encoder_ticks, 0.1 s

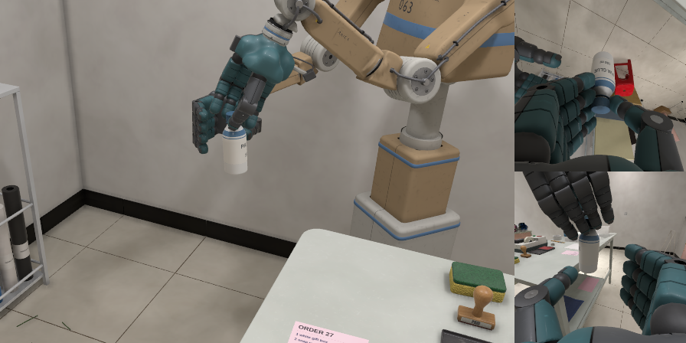R joints 35 2 45 102 -58 -14, 683 52 152, 43 90 0, 90 -43 -1, 77, tips 0 -53 181, 43 50 184, 14 50 184, -14 50 184, -43 50 184. L joints 48 9 81 16 -102 -94, 702 160 237, 38 -13 -92, 33 94 0, 20, tips 0 28 179, 43 -18 183, 14 -19 183, -14 -19 183, -43 -18 183. Torso joints 708. Camera 1120 1140 638, -39 -80 -45, -91 41 5
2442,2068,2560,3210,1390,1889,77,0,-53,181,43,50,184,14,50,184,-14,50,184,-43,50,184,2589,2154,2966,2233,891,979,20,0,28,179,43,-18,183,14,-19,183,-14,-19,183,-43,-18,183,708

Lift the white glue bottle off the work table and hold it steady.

2442,2068,2560,3210,1390,1889,78,0,-53,181,43,50,184,14,50,184,-14,50,184,-43,50,184,2608,2101,2955,2211,877,945,5,0,4,171,43,-8,180,14,-6,178,-14,-6,178,-43,-8,180,708
